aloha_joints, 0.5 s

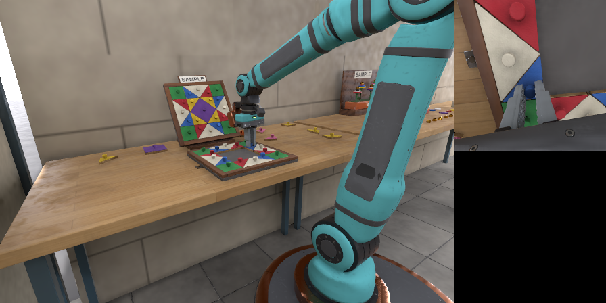R joints 6 -15 128 0 67 -2, 473 -41 34, 0 0 -100, 7 100 0, 15. Camera -183 603 286, 75 -60 -29, -63 -77 -4
[0.099, -0.264, 2.226, 0.000, 1.178, -0.032, 0.14]

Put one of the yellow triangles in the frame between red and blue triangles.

[0.103, -0.273, 2.198, 0.000, 1.217, -0.023, 0.23]
